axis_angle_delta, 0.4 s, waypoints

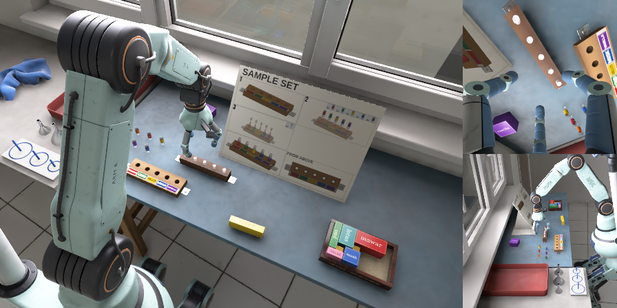R 416 28 78, -5 -1 -100, -42 91 1, 81, tips 0 -49 147, 42 24 147, -41 24 147. Base. Camera -130 -317 830, 57 24 -78, 41 -91 2

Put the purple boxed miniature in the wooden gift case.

position: 7.0 6.6 0.0; rotation: 0.18 -0.30 0.93 5.0; gripper: 8.1; index: 0.0 0.0 0.0; middle: 0.0 0.0 0.0
